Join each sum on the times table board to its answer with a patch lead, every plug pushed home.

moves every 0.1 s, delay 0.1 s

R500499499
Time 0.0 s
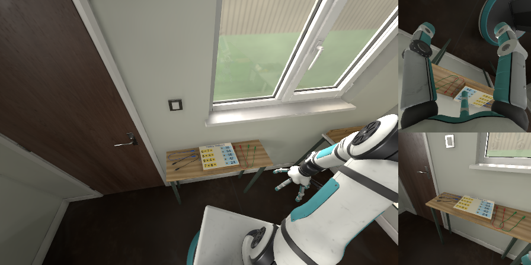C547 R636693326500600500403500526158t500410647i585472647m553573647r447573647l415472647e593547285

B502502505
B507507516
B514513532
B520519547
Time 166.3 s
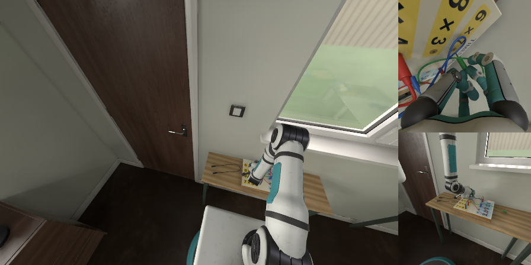C547 R617730376546558567538419545016t500528600i523492646m508506644r492506644l477493646e585592327

R500501500
R500504500
R500505499
R500504499
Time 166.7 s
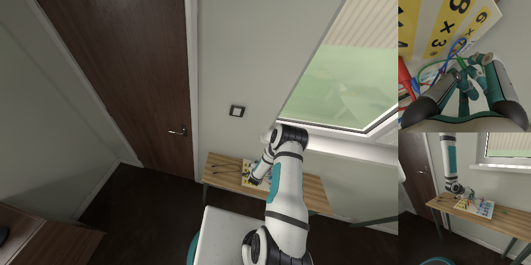C547 R616732376546558567538419545016t500528600i523492646m508506644r492506644l476493646e585594327

R500503499
hold
R500503498
hold
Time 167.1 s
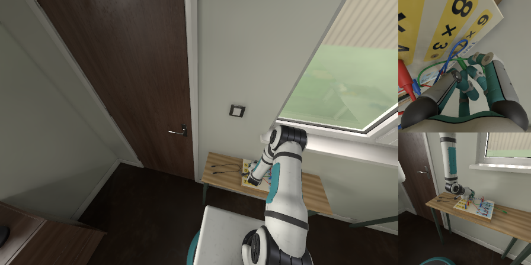C547 R617732377546558567537418544018t500528600i523492646m509507645r492508644l476493646e585595328

hold
hold
hold
R501499499
R501496499
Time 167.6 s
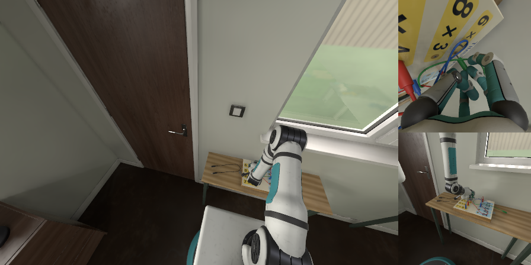C547 R617732377546558567537418544018t500528600i523492646m509507645r492508644l476493646e585594328

R501495499
R500495498
R500497498
hold
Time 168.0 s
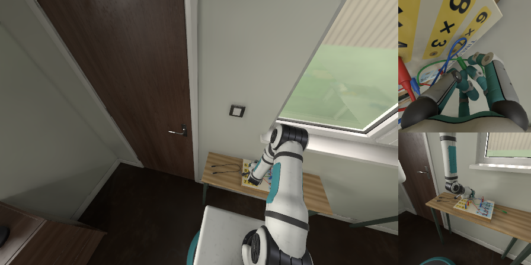C547 R616731376546558567538419545017t500528600i523492646m508506644r492507644l476493646e585593327

hold
R499500498
R499501497
R499502498
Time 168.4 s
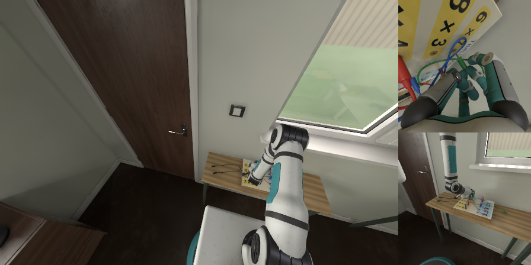C547 R616731376546558567538419545016t500528600i523492646m508506644r492507644l476493646e585593327

R500502499
R500502499
R500502499
R500502498
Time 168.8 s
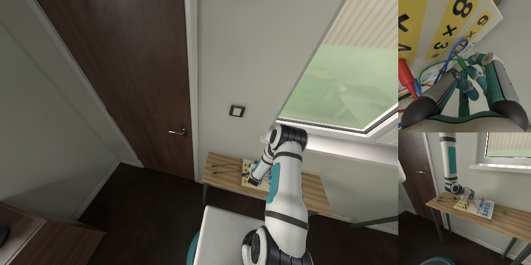C547 R616732376546558567537419545017t500528600i523492646m508506644r492507644l476493646e585594328

hold
hold
R501502499
hold
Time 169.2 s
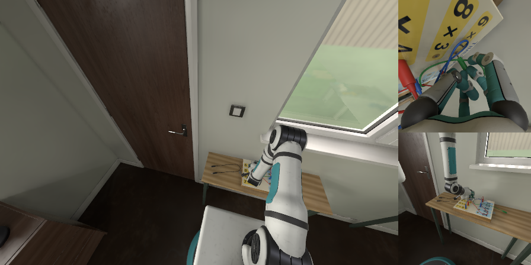C547 R616732376546558567537419544017t500528600i523492646m509507645r492508644l476493646e585594328

hold
R500498498
R500495498
R500495499
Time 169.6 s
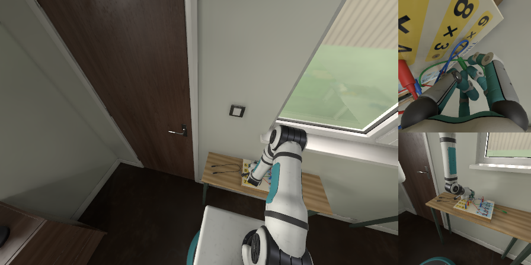C547 R616732376546558567537419545017t500528600i523492646m508506644r492507644l476493646e585594327

R500495499
hold
hold
hold
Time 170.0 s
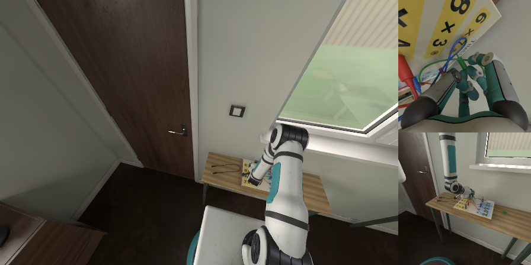C547 R616731376546558567538419545016t500528600i523492646m508506644r492507644l476493646e585592327

hold
R502501500
R504503501
R503503501
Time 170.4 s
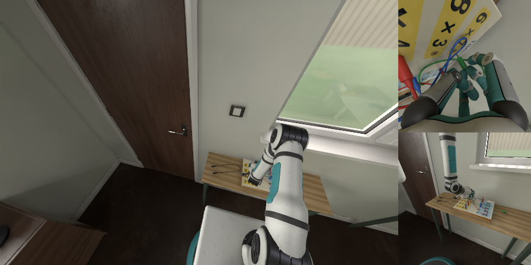C547 R617731376546558567538419545016t500528600i523492646m508506644r492506644l476493646e585593327

R501503500
R500503499
R500503498
hold
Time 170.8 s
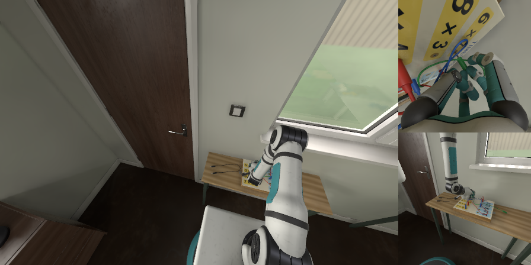C547 R617732377546558567537419544018t500528600i523492646m509507645r492508644l476493646e586595328

R500503499
hold
hold
hold
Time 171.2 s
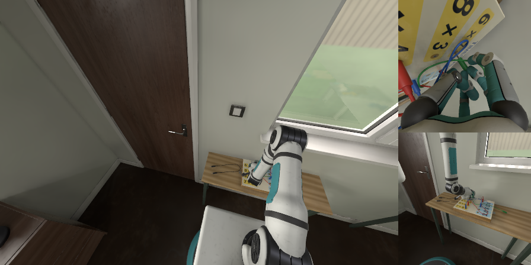C547 R617733377546558567537418544018t500528600i523492646m509508645r492509645l476493646e586595328

R500499498
R500496498
R501495499
R501495499r506498497
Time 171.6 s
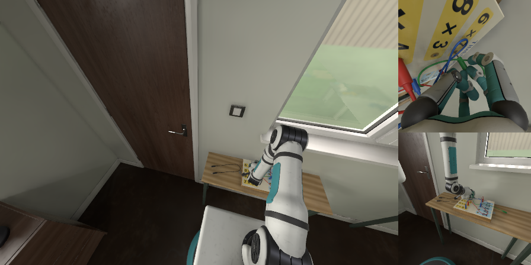C547 R617732376546558567537419545017t500528600i523492646m508506644r492507644l476493646e585593327

Rm494500498
hold
R500499499
hold
hold
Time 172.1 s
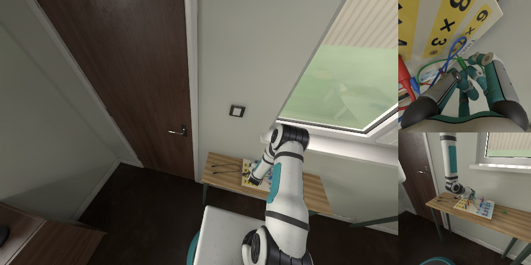C547 R617731376546558567538419545017t500528600i523492646m508506644r492507644l476493646e585593327

R501495500
R502491502
R504487502
R506484502
R508485501
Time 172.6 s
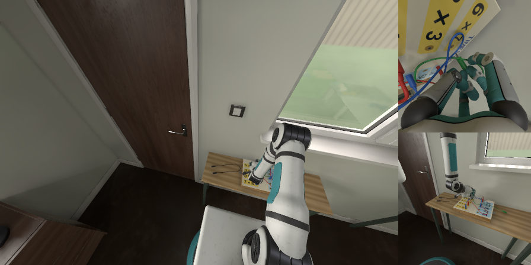C547 R618727377546558567537419545017t500528600i523492646m508506644r492507644l476493646e586588325

R509487501
R507492500
R504495500
hold
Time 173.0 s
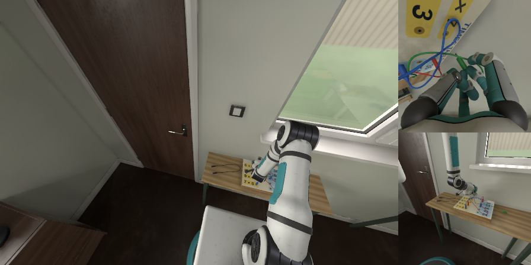C547 R621723378546558567538419545017t500528600i523492646m508506644r492507644l476493646e587585323

hold
R500499499
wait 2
R502494497
R503489494
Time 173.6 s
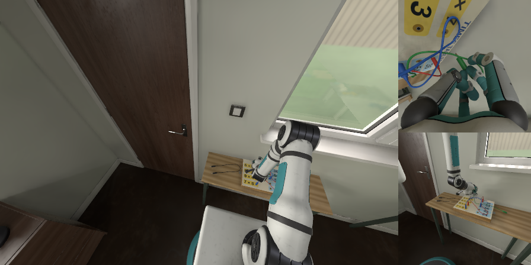C547 R621722378546558567538419545016t500528600i523492646m508506644r492507644l476493646e587584323

R506483489
R509479485
R511480485
R511484487
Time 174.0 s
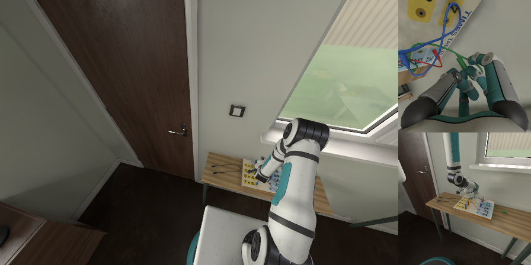C547 R624715373546558567538419545017t500528600i523492646m508506644r492507644l476493646e590577318

R508490492
R504495496
R501498498
hold
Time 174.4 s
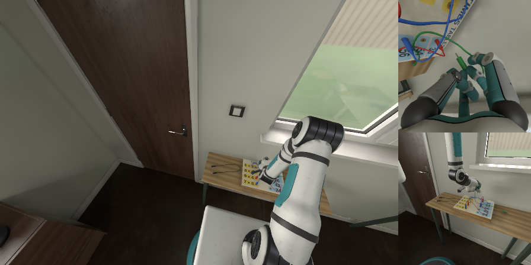C547 R627712371546558567538419545017t500528600i523492646m508506644r492507644l476493646e591574316

hold
hold
R502504501501499500500
R503510503501497500500
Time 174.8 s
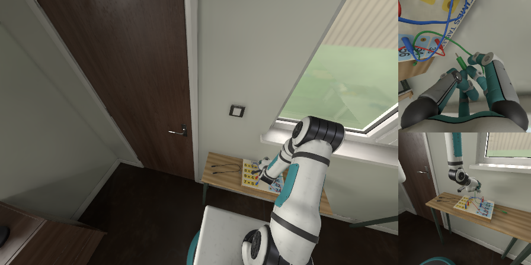C547 R627712371546558568537419544017t500528600i523492646m508506644r492507644l476493646e592575316

R504518506500496501500
R505524508500495502500
R503528508500495502500
R500527506500495502500
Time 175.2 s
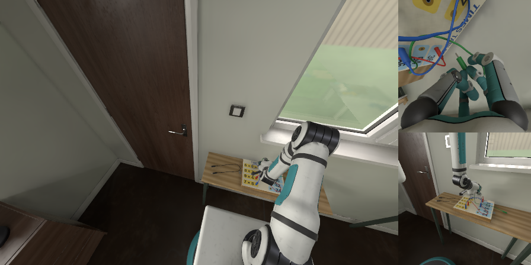C547 R628722375540559570536419547017t500528600i523492646m508506644r492507644l476493646e596584319

R498523503
R496518500
R494511499
R494506499
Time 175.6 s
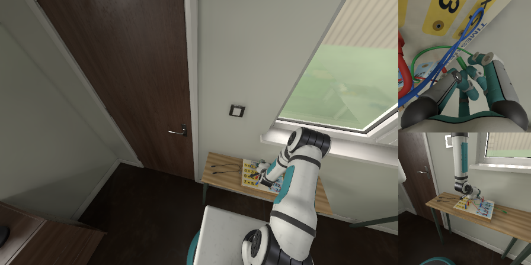C547 R627731376538559571535420548016t500528600i523492646m508506644r492507644l477493646e597592321

hold
R498500499
hold
hold
hold
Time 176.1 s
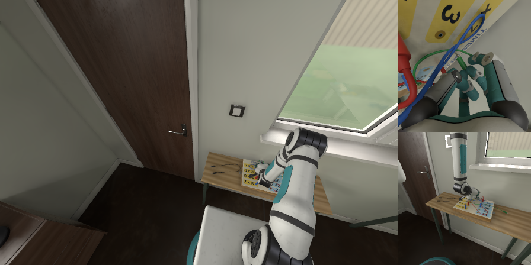C547 R626731376537559571536420548017t500528600i523492646m508506644r492507644l477493646e597593322

R496500500
R492500501
R486501501
R483500500
R483500498
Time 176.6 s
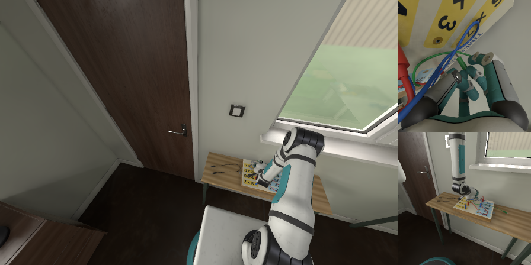C547 R621732376537559571536420548017t500528600i523492646m508506644r492507644l477493646e593593324

R484499496
R485500495
R488499495
R491499496
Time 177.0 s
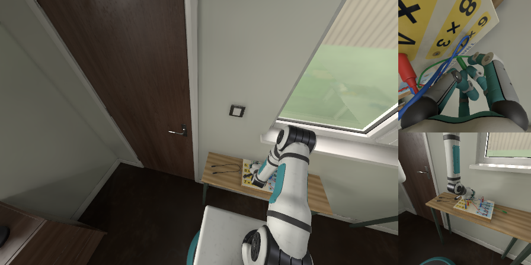C547 R615732375537559571535420548017t500528600i523492646m508506644r492507644l477493646e589593326

R495499497
R498499498
hold
R500499499
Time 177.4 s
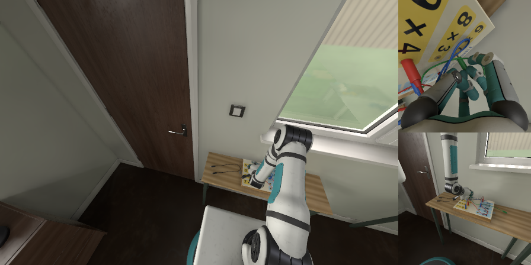C547 R613732374538559571535420548016t500528600i523492646m508506644r492507644l477493646e588593326

hold
hold
R503499500
R506499501
R508499502
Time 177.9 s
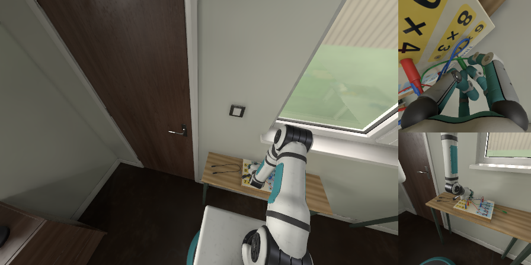C547 R614732375538559571535420548017t500528600i523492646m508506644r492507644l477493646e589593326

R509498502
R507498501
hold
hold
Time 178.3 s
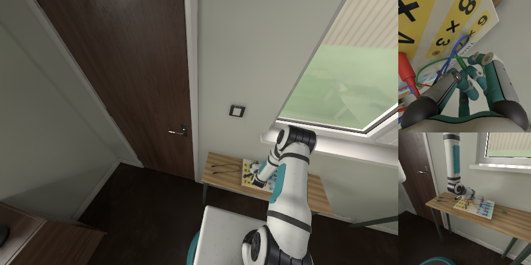C547 R616731376538559571535420548017t500528600i523492646m508506644r492507644l477493646e590593325

hold
R499497499499500500500
R499494499
R497492500
R495492499
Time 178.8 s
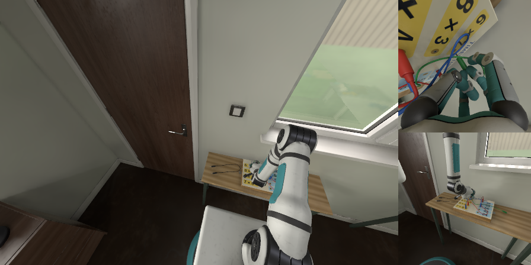C547 R616730376538560571535420549017t500528600i523492646m508506644r492507644l477493646e589590325

R491495498
R487498497
R483500496
R483502496
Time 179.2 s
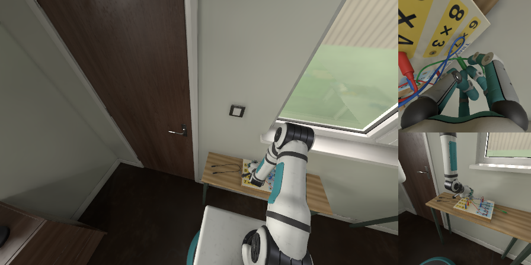C547 R610729375538560571535420549017t500528600i523492646m508506644r492507644l477493646e585589326

R489504498
R495506499
R499505499
R500503499
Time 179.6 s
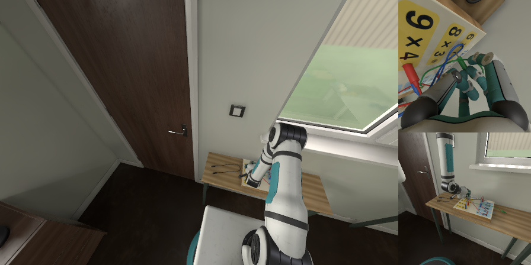C547 R607731375538560571535420549017t500528600i523492646m508506644r492507644l477493646e583592328

R501501499
hold
hold
hold
R504499499
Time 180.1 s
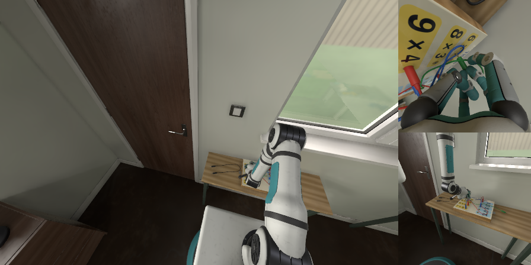C547 R607732375538560571535420549017t500528600i523492646m508506644r492507644l477493646e583592328

R509500499
R514500500
R516499501
R516498501
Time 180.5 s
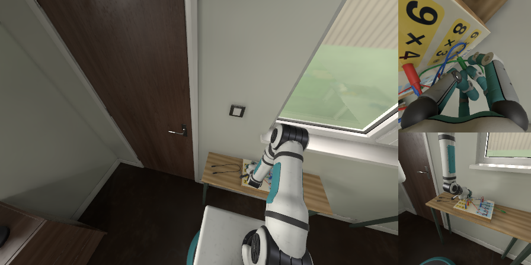C547 R611732375538560571535420549017t500528600i523492646m508506644r492507644l477493646e587592326

R515499501
R510499500
R505499499
hold
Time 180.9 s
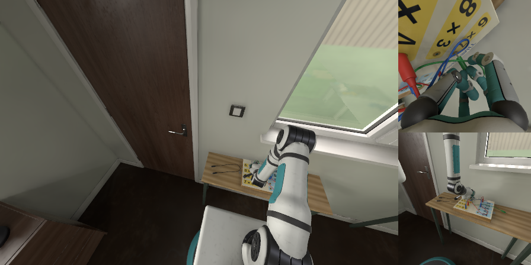C547 R616732376537560571535420549016t500528600i523492646m508506644r492507644l477493646e590592325

hold
hold
R503499501
R507499502
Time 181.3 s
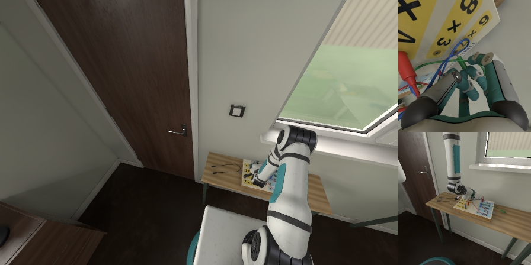C547 R617732376537560571535420549017t500528600i523492646m508506644r492507644l477493646e591592325

R510499503501501501500
R512499504
R511499504500500500500
R509499503
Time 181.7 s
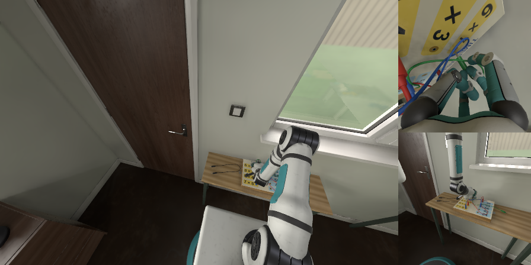C547 R621732378538560571537420548016t500528600i523492646m508506644r492506644l477493646e593593324

hold
R499500498
R493499496
R488499494
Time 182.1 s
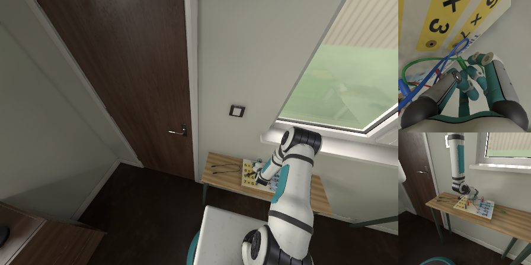C547 R622732378538560571536420548017t500528600i523492646m508506644r492506644l477493646e593593324

R487498494
R487498494
R492499495
R497499498
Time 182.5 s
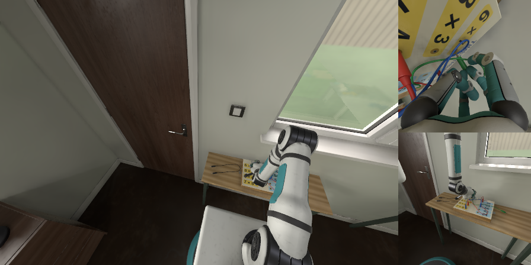C547 R617732376538560571536420548017t500528600i523492646m508506644r492507644l477493646e590592325

R499499499
hold
hold
hold
R501500499
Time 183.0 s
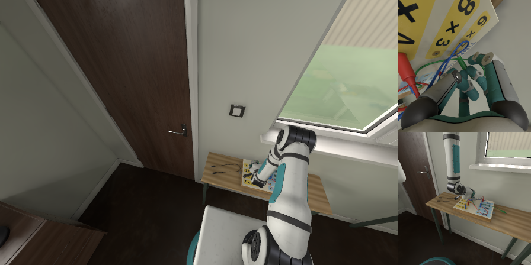C547 R616731376538560571536420548017t500528600i523492646m508506644r492507644l477493646e590592325

R501501499
R500502499
R500502499
R500502499
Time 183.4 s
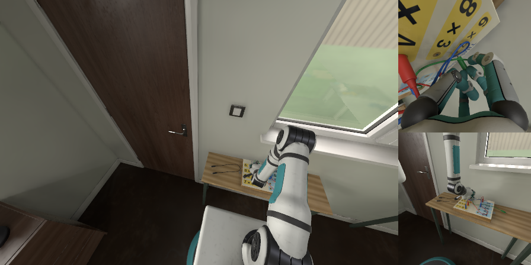C547 R616732376538560571536420548017t500528600i523492646m508506644r492507644l477493646e590593325

R500502499
R500502499
hold
R500501499
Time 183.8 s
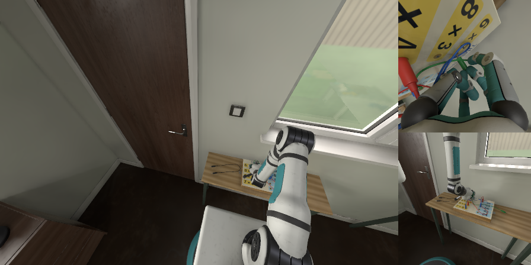C547 R616733376538559571536420548017t500528600i523492646m508507645r492508644l477493646e590594326

hold
hold
R499503496
R498505495
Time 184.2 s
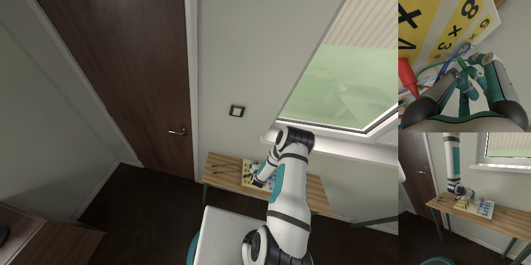C547 R616733376538559571536420548018t500528600i523492646m508507645r492508644l477493646e590595326

R498507494
R498507495
R499508495
R499509496m493496496r506494496
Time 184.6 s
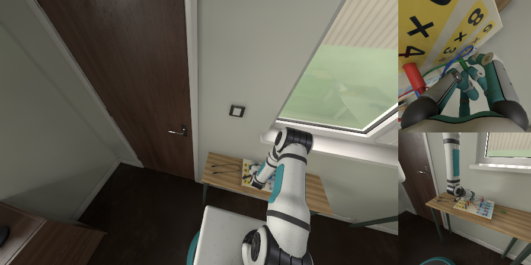C547 R616735375538559571536419547021t500528600i523492646m509511646r492511645l477493646e590597326

R499510496m493494495
R498510496m493491494r505490494
R499510496m493494495r505492495
R499510496
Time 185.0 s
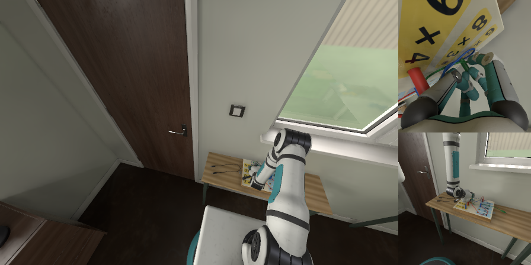C547 R616737374538558572535419547025t500528600i523492646m509514647r492514646l476493646e591599327

R499510495
R499510496
hold
R499508496
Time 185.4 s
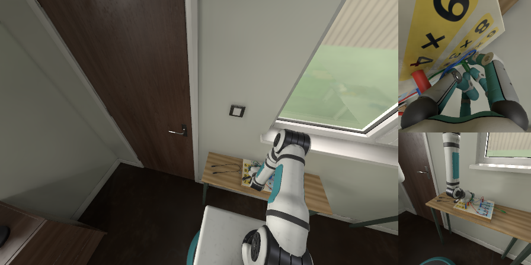C547 R615737374538558572535419547028t500528600i523492646m510517648r493517647l476493646e591599327

R500504498
R501500500
R502497501
R502495502
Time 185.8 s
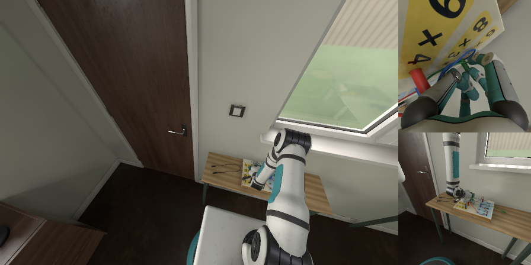C547 R615736374538559571536419547023t500528600i523492646m509512646r492513646l476493646e590598326

R501496501
Rm493498497r506496496
R500499498m494500498r506498497
hold
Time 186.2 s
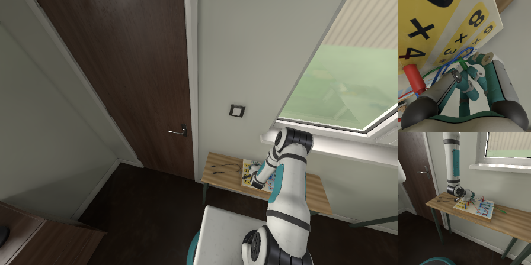C547 R616735374538560571536420548019t500528600i523492646m509509645r492510645l476493646e590596326

hold
R500498499
R501496500
hold
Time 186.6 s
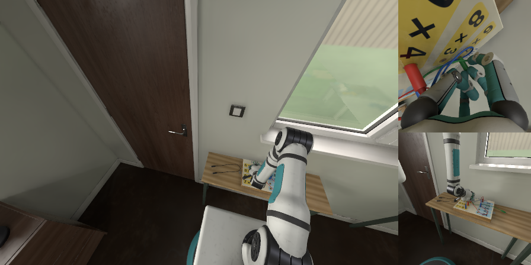C547 R616735374538560571536420548019t500528600i523492646m508509645r492509644l477493646e590596326

hold
hold
Rm504506500r496506500
hold
R500499499
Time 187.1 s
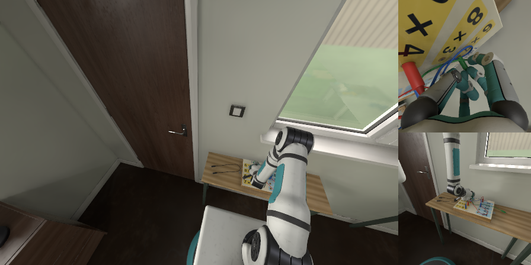C547 R616735375538560571536420548021t500528600i523492646m509510644r492511644l477493646e590595326

Rm504506500r496505500
Rm501503501r499502501
Rm499501502r500500502
Rm498499502r501499502
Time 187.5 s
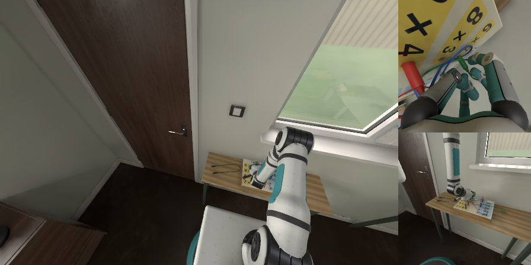C547 R616735375538560571536420548030t500528600i523492646m513516645r488516645l477493646e590595326

hold
hold
R499496496
R497491492
R495485489
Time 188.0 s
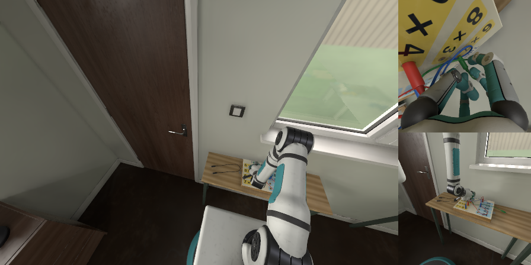C547 R615734374538560571536420548028t500528600i523492646m511515646r489515646l477493646e590594325

R494479488
R497471491499504500500
R502466496498509500500
R507469503498518501500
